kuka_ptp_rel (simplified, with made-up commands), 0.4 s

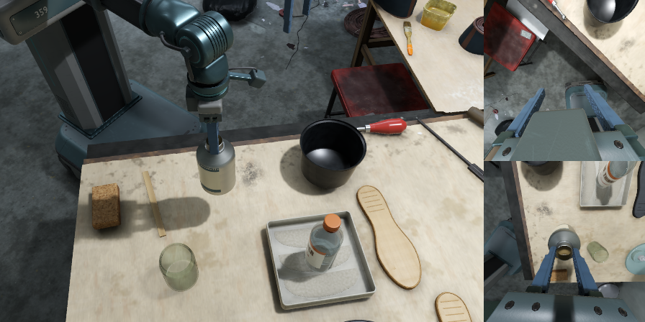R joints 4 95 104 0 -90 137, 649 -215 274, 0 0 -100, 63 -78 0, 33. L joints 5 40 79 0 -90 -5, 569 216 274, 0 0 -100, 0 -100 0, 80. Torso joints 617. Camera 992 -581 894, -35 47 -81, 80 60 0

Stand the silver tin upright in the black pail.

R: PTP_REL {A1 -4.89, A2 13.4, A3 13.4, A4 -0.08, A5 0.05, A6 4.29}
R: GRIP(0.0)
